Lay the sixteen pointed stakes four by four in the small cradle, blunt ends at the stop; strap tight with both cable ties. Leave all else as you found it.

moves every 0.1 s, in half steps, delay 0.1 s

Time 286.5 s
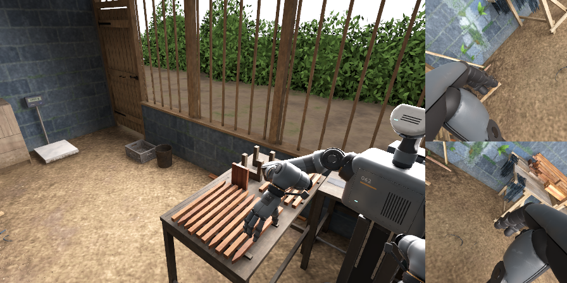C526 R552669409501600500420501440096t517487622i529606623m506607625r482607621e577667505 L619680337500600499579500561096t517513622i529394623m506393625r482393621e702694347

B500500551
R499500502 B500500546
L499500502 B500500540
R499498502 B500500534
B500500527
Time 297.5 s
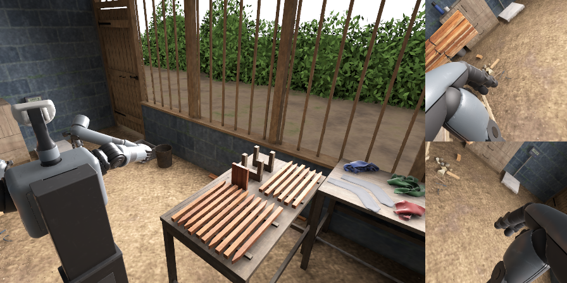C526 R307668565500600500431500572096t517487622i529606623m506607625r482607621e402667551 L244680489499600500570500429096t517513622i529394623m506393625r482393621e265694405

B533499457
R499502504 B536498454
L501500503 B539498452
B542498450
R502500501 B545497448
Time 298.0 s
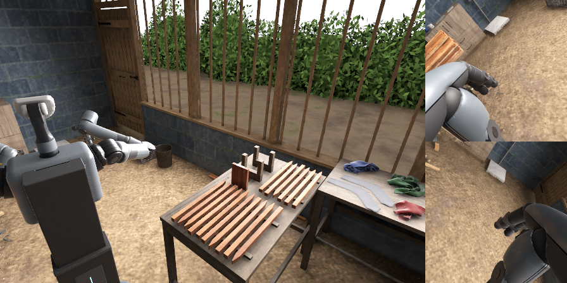C526 R314668586500600499442500581096t517487622i529606623m506607625r482607621e406667558 L241680520499600500559500419096t517513622i529394623m506393625r482393621e250694432

B548497445
B550496443
B553496442
B555495440
B558495439
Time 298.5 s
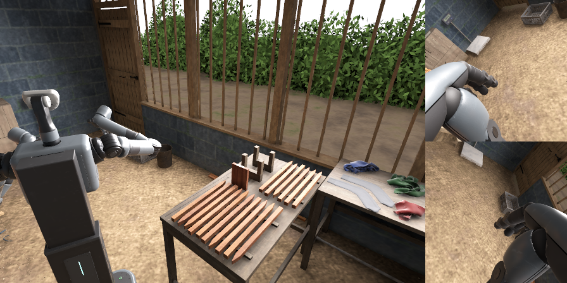C526 R329668614500600499459500591096t517487622i529606623m506607625r482607621e413667568 L243680564499600500541500409096t517513622i529394623m506393625r482393621e235694475

B560495438
B561495439
L502500501 B563495437
B566495434
R503500499 B568495432
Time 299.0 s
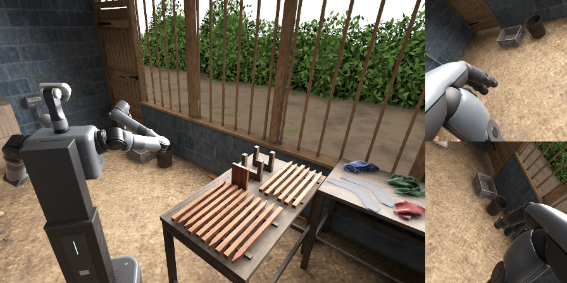C526 R354668643500600500483500599096t517487622i529606623m506607625r482607621e424667577 L259680616500600500518500402096t517513622i529394623m506393625r482393621e228694531

B569494430
B570494430
B571494430
B572494429
B573494426
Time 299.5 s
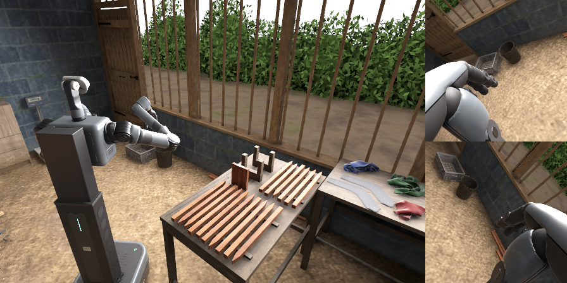C526 R389668668500600500511500599096t517487622i529606623m506607625r482607621e438667586 L291680669500600500490500401096t517513622i529394623m506393625r482393621e238694595

B574494426
L504500501 B574494426
B574494425
B575493424
B575494424
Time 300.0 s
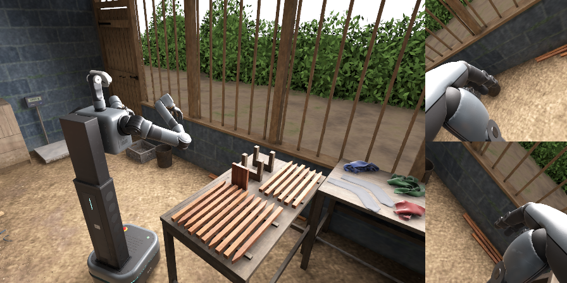C526 R433668683500600500540501592096t517487622i529606623m506607625r482607621e456667590 L340680713500600500461500408096t517513622i529394623m506393625r482393621e267694657

B575494427
B576494427
R501500498 B575494426
B574494428
B573495429
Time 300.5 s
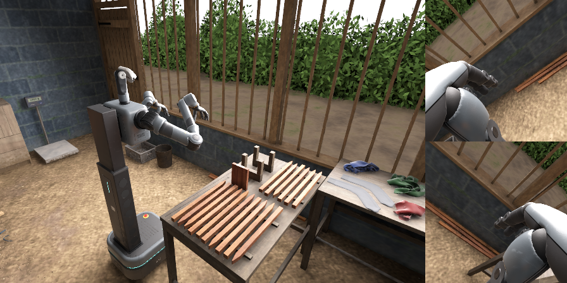C526 R481669684499600500566501575096t517487622i529606623m506607625r482607621e474667588 L401680740500600500435500424096t517513622i529394623m506393625r482393621e315694710

B573495429
B572495430
B572495430
B569495432
B568496433
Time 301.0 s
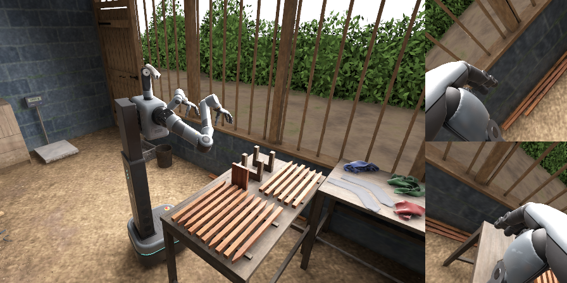C526 R525669671499600500585501553096t517487622i529606623m506607625r482607621e490667581 L464680749500600500416500446096t517513622i529394623m506393625r482393621e373694744

B567496435
B565496436
B564496436
B563497439
B560497442
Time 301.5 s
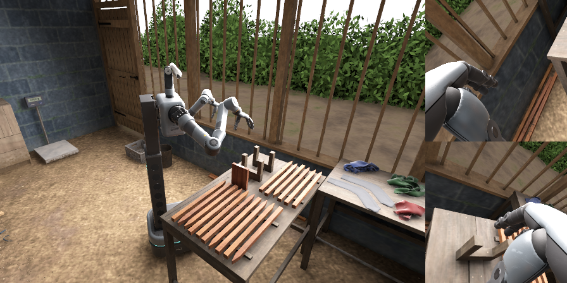C526 R560668649499600500596500529096t517487622i529606623m506607625r482607621e503667571 L522680740500600500405500470096t517513622i529394623m506393625r482393621e433694760

B557497443
B555497444
B553498448
B551498450
L499500502 B549498451
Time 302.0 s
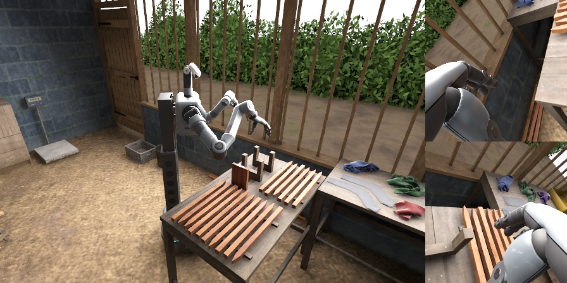C526 R584668624499600500600500507096t517487622i529606623m506607625r482607621e512667561 L567680721500600501400500492096t517513622i529394623m506393625r482393621e486694760

B546498453
B543498457
R497498501 B541498460
B537499464
B534499467
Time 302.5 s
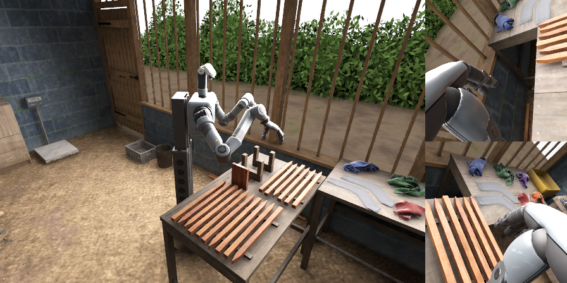C526 R599669601499600501599501489096t517487622i529606623m506607625r482607621e517667551 L599680699500600501400500510096t517513622i529394623m506393625r482393621e527694751

B531499469
B528499472
B525499476
L497498501 B522500480
B518500483
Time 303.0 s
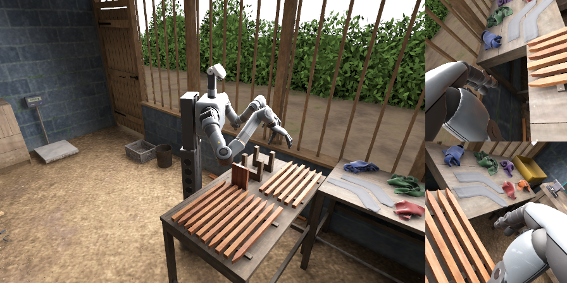C526 R606669584500600501598501478096t517487622i529606623m506607625r482607621e519667544 L618680682500600501402500521096t517513622i529394623m506393625r482393621e554694742

R499498504 L498500503 B515500485
B512500486
B509500490
R498500499 B505500493
hold
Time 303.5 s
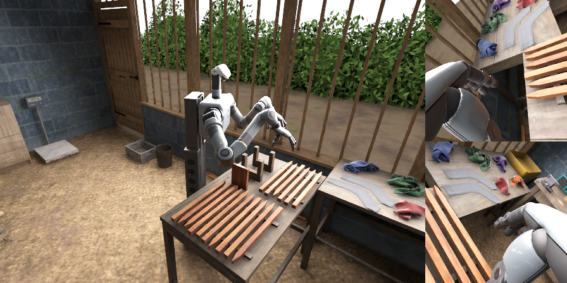C526 R610668578500600501597501474096t517487622i529606623m506607625r482607621e521667541 L625680675500600501403500525096t517513622i529394623m506393625r482393621e565694737

L499498502
hold
hold
hold
hold
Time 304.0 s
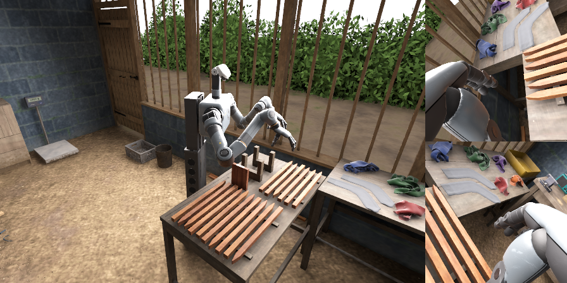C526 R609668578500600501596500473096t517487622i529606623m506607625r482607621e521667541 L625680675501600500403500526096t517513622i529394623m506393625r482393621e566694736

hold
hold
hold
R502502504
R511506512502500501500e510492499
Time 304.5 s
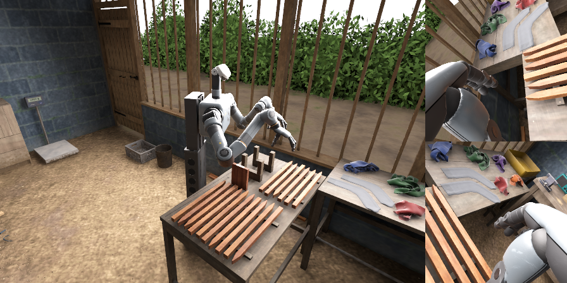C526 R609668578500600500596500473096t517487622i529606623m506607625r482607621e521667541 L625680675501600500403500526096t517513622i529394623m506393625r482393621e566694736

R520510523503502502500e520484499
R528514533503504502500e527480499
R535520541505506503500e534472499
R539526543505508503500e537464498
R540532541503510502500e539456500
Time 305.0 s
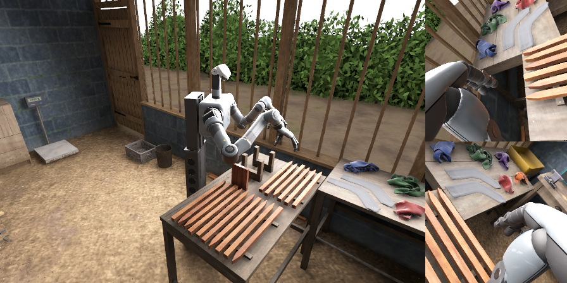C526 R616673586497600504595504470096t517487622i529606623m506607625r482607621e527662541 L625680675501600500403500526096t517513622i529394623m506393625r482393621e566694736

R541536535503514502500e540450501
R541538525501518503500e541448503
R538540511499520502500e535446505
R536536497498522499500e528440502
R532532485497524498500e524444504
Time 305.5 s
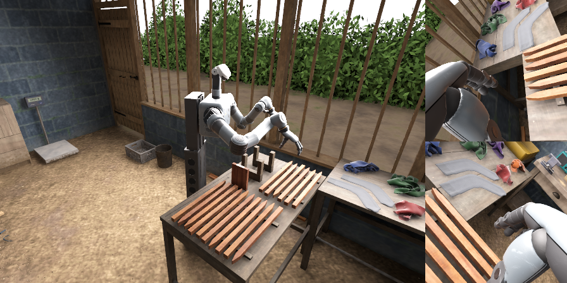C526 R627683593495600504589507455096t517487622i529606623m506607625r482607621e538649541 L625680675501600500403500526096t517513622i529394623m506393625r482393621e566694736

R529526474495524497500e523444506
R526520469495522497500e514452504
R522516467496520495500e509460504 Le500500500
R517510471496516495500e511466502
R510506475497512498500e504482501
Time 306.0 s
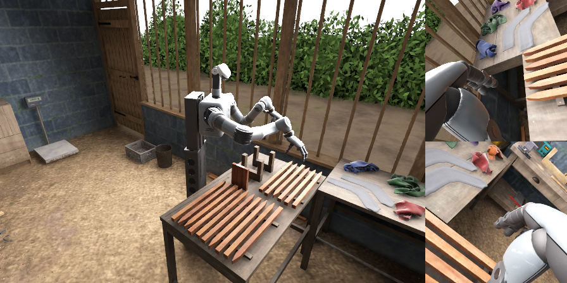C526 R635689585499600501578502438096t517487622i529606623m506607625r482607621e544635543 L625680675500600500403500526096t517513622i529394623m506393625r482393621e566694736

R506498487e502486501
R502502494
R498500499499500497500
hold
R500500500500500500500
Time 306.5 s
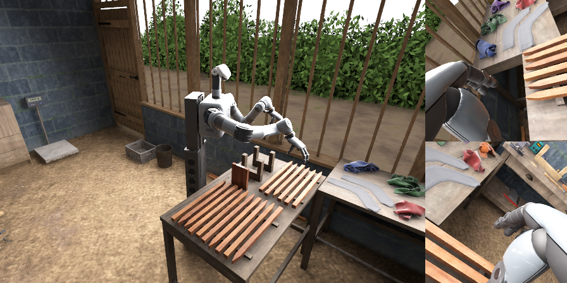C526 R636690583500600500576500435096t517487622i529606623m506607625r482607621e544632543 L625680675501600500403500526096t517513622i529394623m506393625r482393621e566694736

Rt500503501i500497501m500497500r500497500 L501498503t500497501i500503501m500503500r500503500
R506506502t500508502i499492501m500491500r501491500 L504492519499502497500t500492502i499508501m500509500r501509500
R509512501t500511502i499489501m500488500r501488500 L509486540498504496500t500489501i499511501m500512500r501512500
R512520501t500511501i499488500m500488500r501489500 L515476563497506493500t500489501i499512500m500512500r501512500
R516524501t500511500i499489500m500488500r501488500 L520468578497508491500t500489500i499511500m500512500r501512500
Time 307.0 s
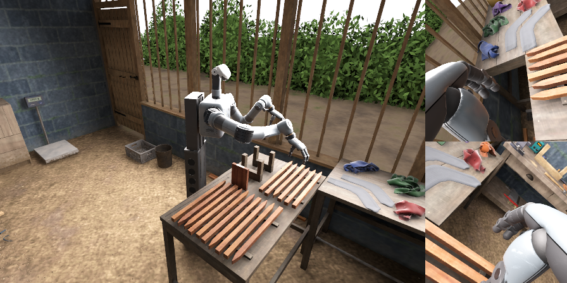C526 R637692582500600500576500435084t517496624i528596625m506597625r483597621e545633544 L627678681502600499404502528083t517503624i528404625m506403625r483403621e565694738

R521530502t500509499i499488500m500488500r501488500 L522464589497510491500t500489500i499512500m500512500r501512500
R523536498t500510500i499488500m500488500r501488500 L525462596495510489500t500489500i499512500m500512500r501512500
R526542498t500511500i499489500m500488500r501488500 L525462599496510488500t500489500i499511500m500512500r501512500
R527546499t500511500i499489500m500488500r501488500 L525462599498510489500t500490500i499512500m500512500r501512500
R530546498t500510500i500495500m500495500r500495500e524516521 L524464590497510491500t500490500i500505500m500505500r500505500
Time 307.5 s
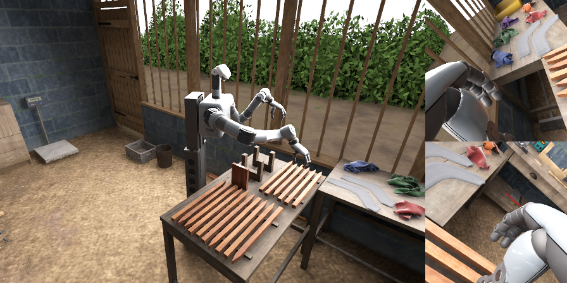C526 R644701582500600500576500435050t517512624i526578625m506579625r485578621e549638547 L633668706512599495408513537049t517487624i526422625m506421625r485422621e558694745

R530548498t500508500i500495500m500495500r500495500e520520521 L520470578497508491500t500492500i500505500m500505500r500504500
R529546496t500503499i500496499e519524522 L514478558497506493500t500497499i500504499r500502500e494486523
R527550492t501514497i499488498m500493499 L509486537t501486497i499511498m500507499e491482535
R527548492t499500500i500499500m500499500 L504492519501500498500t500499500i500501500m500501500e493488524
R526548491t500510498i500496499m500497499 L501496506501500498500t500490498i500504499m500503499
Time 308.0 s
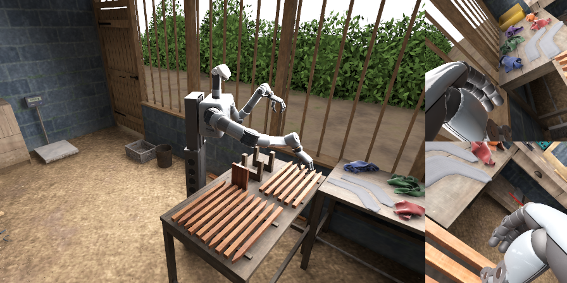C526 R652715581499600500576501434026t518526622i525567624m506570624r485572621e555644553 L638661722517598491411519542026t518474622i525433624m506430624r485428621e557691751

R526548486t499495501i500505501m500502500 Lt499505501i500495501m500498500
R524550485i500504501
R524546485
R522542486
R519538486
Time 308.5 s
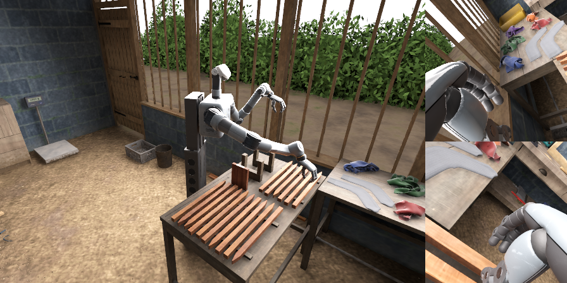C526 R659728578500600500576501434032t516522623i526571625m506571624r485571621e559651559 L638661722518598492411520542032t517477623i526429625m506429624r485428621e557690752

R516534487
R513528487
R509524489
R507518493
R503512495
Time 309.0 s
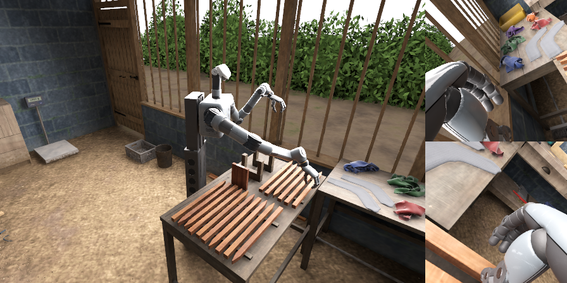C526 R663736574500600501575501434033t516522623i526572625m506571624r485571621e561657565 L638661722518598492411520542032t517477623i526429625m506429624r485428621e557690752

R503506499
hold
hold
R498500499
R495514504e505498503
R492528509e504506508
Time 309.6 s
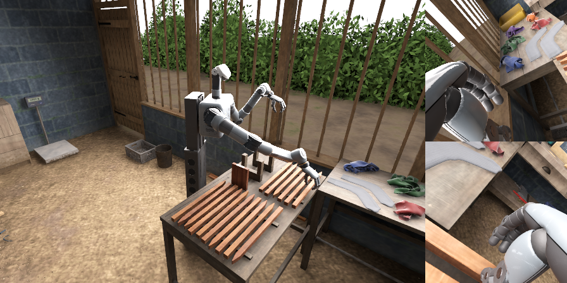C526 R663738574500600500575500434033t516522623i526572625m506571624r485571621e561658566 L638661722518598492411520542032t517477623i526429625m506429624r485428621e557690752

R494530506e501516510
R497528501
R501516498
hold
hold
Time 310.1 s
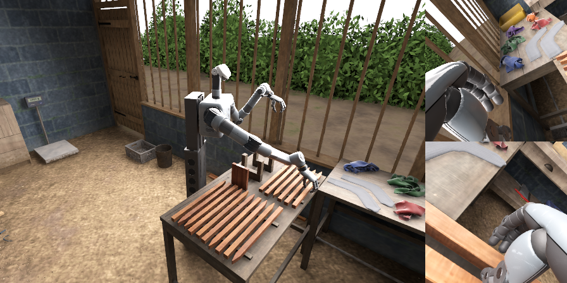C526 R662744575500600500575500434033t516522623i526572625m506571624r485571621e562661569 L638661722518598492411520542032t517477623i526429625m506429624r485428621e557690752

hold
Rt500505500i499493499m500495500r501494500
Rt500511500i499489499m500490500r501489500
Rt501504499i500497499m500499500r500495500
Rt502513496i500495498m500500499
Rt503525491i499489496m500498498
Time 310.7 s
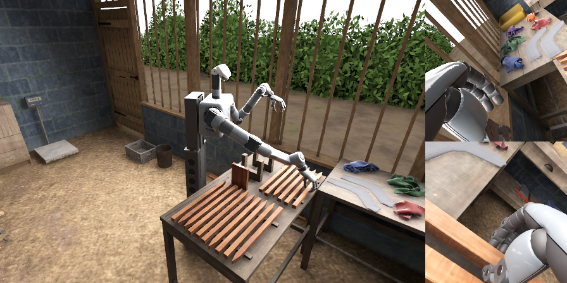C526 R662744575500600500575500434022t516526624i525565624m506565624r486564622e562661569 L638661722518598492411520542032t517477623i526429625m506429624r485428621e557690752

Rt504532487i499483494m500493497r500496498
Rt503529488r501492497
Rt504530488i498479493m500490497
Rr501493498
Rt504531487m500491497
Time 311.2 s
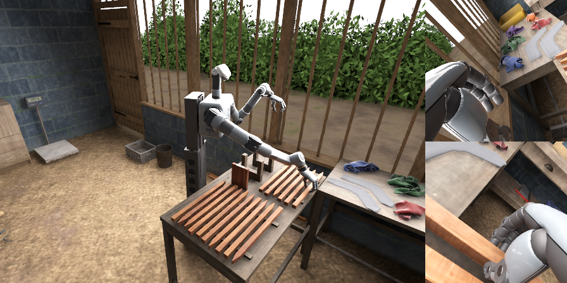C526 R662744575500600501575500434019t517530622i525566624m506566623r486566621e562661569 L638661722518598492411520542032t517477623i526429625m506429624r485428621e557690752

R499488502m500492497
R499468502499500502500
R494444506
R484422513
R468412527e480450451
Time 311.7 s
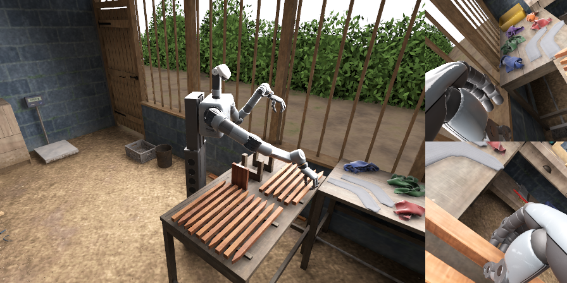C526 R662738576499600500575500434019t517530623i525565624m506565624r486565621e561657566 L638661722518598492411520542032t517477623i526429625m506429624r485428621e557690752

R450414541e479450452
R438422552e474458456
R434430559e477464466
R432434562e482468473
R429436563e484470477
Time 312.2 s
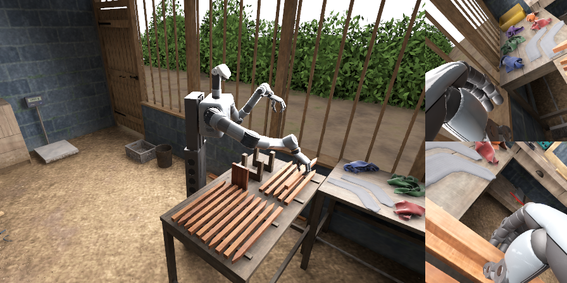C526 R648716587500600500576500435019t517530623i525565624m506565624r486565621e555646554 L638661722518598492411520542032t517477623i526429625m506429624r485428621e557690752

R427438562e488476485
R426438564502500501500e494476491
R424448567e499482497
R419462571e505492503
R416474571e509498508
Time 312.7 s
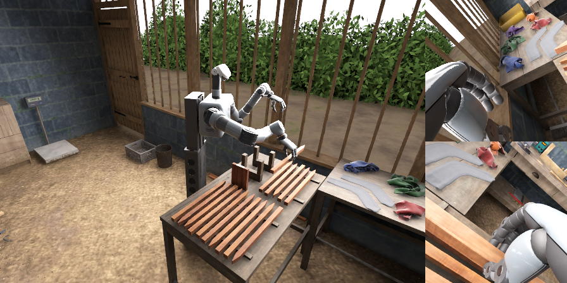C526 R629700604501600500576500435019t517530623i525565624m506565624r486565621e552640549 L638661722518598492411520542032t517477623i526429625m506429624r485428621e557690752

R415488573e514508514
R413496576e522512522
R411500575e528516531
R415508573e533508537
R416526571e543486548
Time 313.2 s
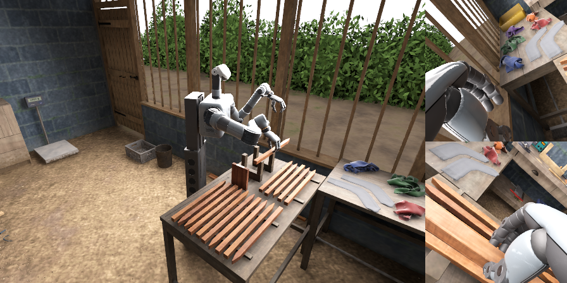C526 R605697623501600500576499435019t517530623i525565624m506565624r486565621e556641554 L638661722518598492411520542032t517477623i526429625m506429624r485428621e557690752

R427550562e542490552
R445576545e529524546
R460592531t503531487e517550540
R472592520e509548530
R481578514
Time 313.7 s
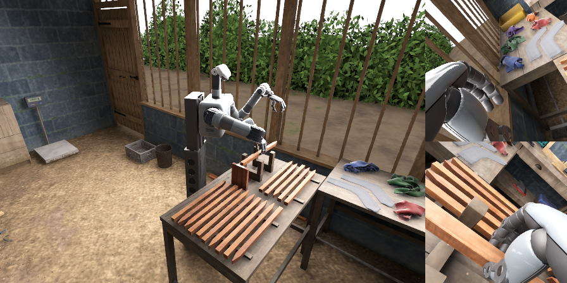C526 R588712638500600499576500435019t517530623i525565624m506565624r486565621e565646566 L638661723518598492411520542032t517477623i526429625m506429624r485428621e557690752

R486556510
R490534508
hold
hold
hold
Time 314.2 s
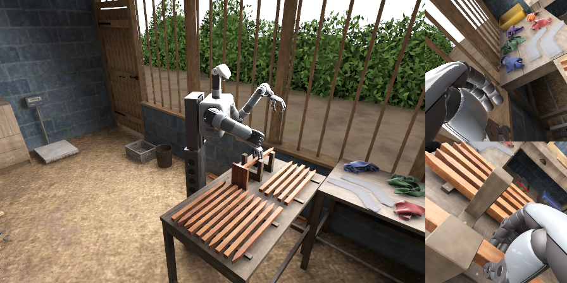C526 R585726641500600500576500435019t516530623i525565624m506565624r486565621e566653570 L638661723518598492411520542032t517477623i526429625m506429624r485428621e557690752

hold
R493512507503498499500
R485526512505498496500
R482528509
R482522505e500510507
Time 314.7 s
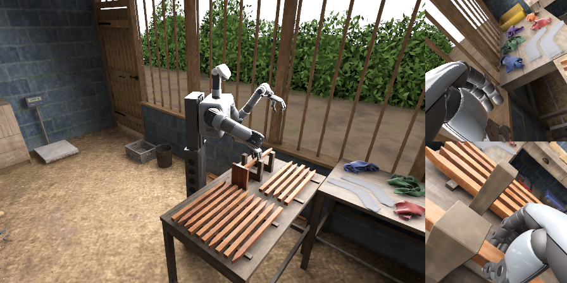C526 R583730642501600502576500435019t516529623i525565624m506565624r486565621e565655571 L638661722518598492411520542032t517477623i526429625m506429624r485428621e557690752

R489512502
hold
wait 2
Rt501516495i499490497m500496498r500497499
Rt499500500i500499500m500499500r500499500
Rt500499500i500501500m500501500r500501500
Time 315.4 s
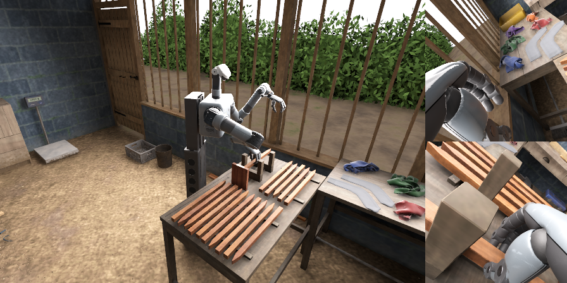C526 R581732643502600502576500435019t516529623i525565624m506565624r486565621e565657572 L638661722518598492411520542032t517477623i526429625m506429624r485428621e557690752

Rt500499500i500502500m500502500r500502500
Rt500499500i500502500m500503500r500503500
Rt500498500i500503500m500503500r500503500
Rt500497500i500503500r500503500
Rt500497500i500502500m500501500r500503500
Ri500501500m500501500
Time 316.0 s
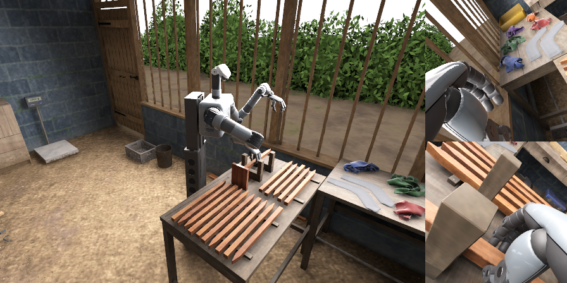C526 R581732643502600502576500435027t516525623i526569625m506569624r485569621e565657572 L638661722518598492411520542032t517477623i526429625m506429624r485428621e557690752

Rt501498500i500501500
Rm500501501
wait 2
Rt500500501
hold
R500498500
R500484500
R500464500
R500438500
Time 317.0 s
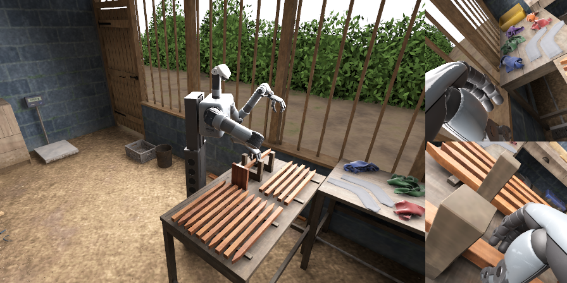C526 R581731643502600502576500435032t517522624i526571625m506571625r485571621e565656572 L638661722518598492411520542032t517477623i526429625m506429624r485428621e557690752

R500410500499500502500e507462490
R508392496498502503500e507450486
R520388485496502502500e505432479
R543404464e493414464 L500500500
R568434442499500502500e474424446
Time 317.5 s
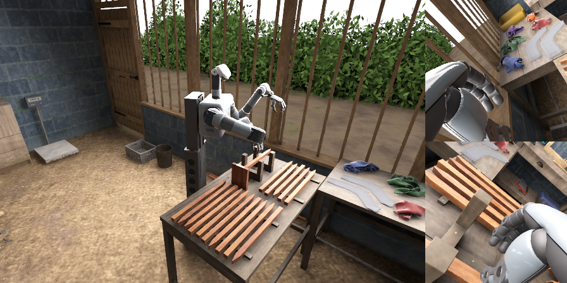C526 R583706641501600501576500435031t517523624i526571625m506571625r485571621e566644567 L638661723518598492411520542032t517477623i526429625m506429624r485428621e557690752

R585464427e462452441
R592486420e457470445
R593496418e461476457
R593500418498500499500 Le497498501
R592506420
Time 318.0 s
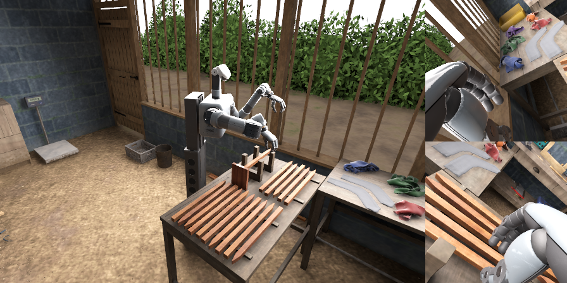C526 R605697622499600501576501435031t517523624i526571625m506571625r485571621e557631554 L638661722518598492411520542032t517477623i526429625m506429624r485428621e557690752

R592516420
R591526422
R587542424
R583554426
R577564431
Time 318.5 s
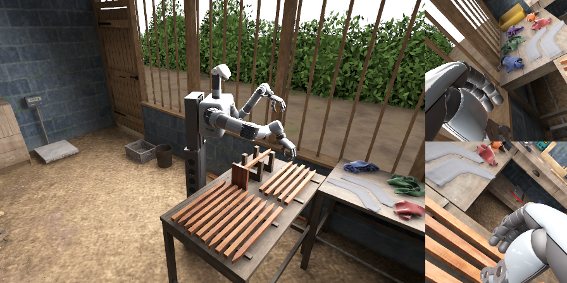C526 R631702601499600500576501435031t517523624i526571625m506571625r485571621e553633550 L638661722518598492411520542032t517477623i526429625m506429624r485428621e557690752

R574572436
R570582439e519542525
R558590450e525544531
R543596464e523550534
R525588481
